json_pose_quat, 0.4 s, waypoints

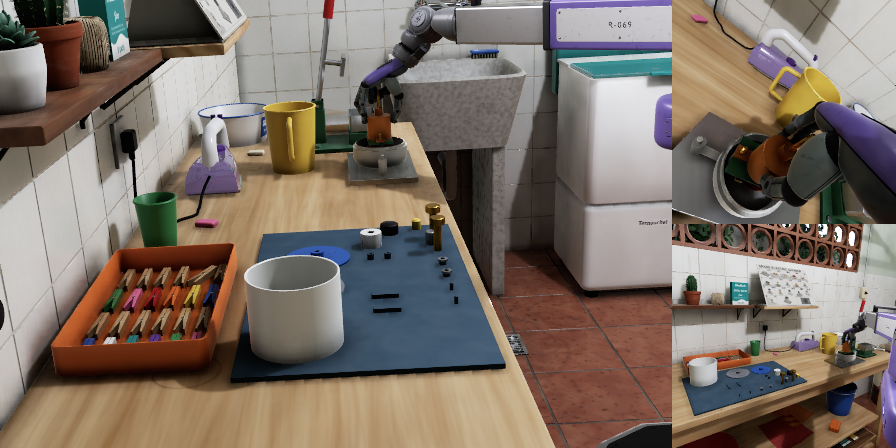R 334 -702 124, 4 2 -100, 80 -60 2, 47, tips 19 16 122, 24 79 123, 4 77 123, -8 28 63, -17 31 56. Base. Camera 1371 894 513, -47 -82 -32, -86 51 -6
{"arm": {"position": [0.334, -0.702, 0.124], "rotation": [0.002, -0.894, -0.447, -0.021], "gripper": 0.047, "thumb": [0.019, 0.016, 0.122], "index": [0.024, 0.079, 0.123], "middle": [0.004, 0.077, 0.123], "ring": [-0.008, 0.028, 0.063], "little": [-0.017, 0.031, 0.056]}, "base": [0.000, 0.000, 0.000]}

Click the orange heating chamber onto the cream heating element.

{"arm": {"position": [0.334, -0.701, 0.126], "rotation": [0.002, -0.893, -0.450, -0.022], "gripper": 0.050, "thumb": [0.019, 0.014, 0.122], "index": [0.024, 0.081, 0.123], "middle": [0.004, 0.079, 0.123], "ring": [-0.008, 0.028, 0.064]}, "base": [0.000, 0.000, -0.001]}
